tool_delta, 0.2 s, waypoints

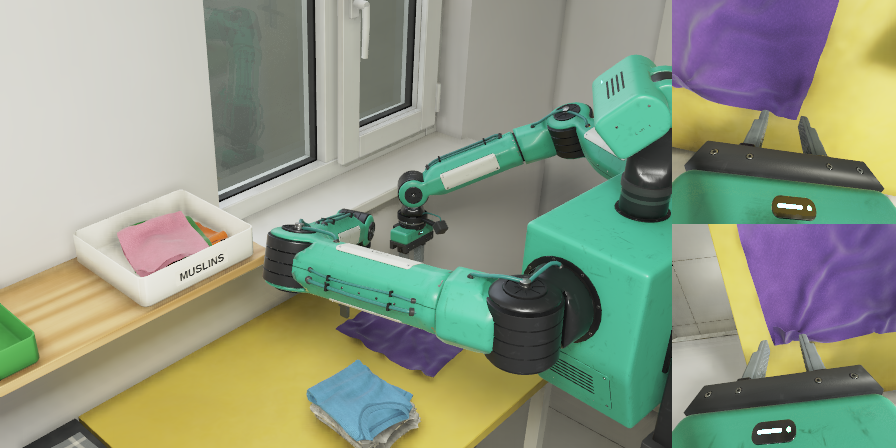R 176 1067 1662, 1 99 -12, -65 -8 -76, 44. L 34 1065 1519, 0 100 6, -64 5 -77, 44. Base. Camera 1907, 0 49 87, 100 0 0

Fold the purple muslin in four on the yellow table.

R505500489506495490500 L502500486495503490500 B500500500
